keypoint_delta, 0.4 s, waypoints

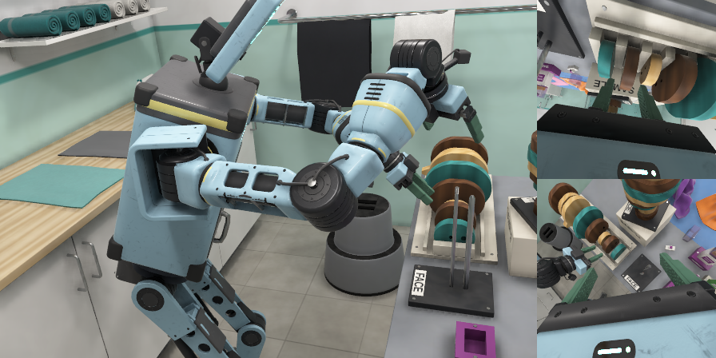R 345 384 1002, 46 82 33, 58 0 -81, 110. L 359 640 1204, 67 70 -25, 35 0 94, 42. Base. Camera 765, -4 42 91, 99 10 0

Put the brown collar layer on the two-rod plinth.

R500502498 L527529495499501499499500499 B500500500
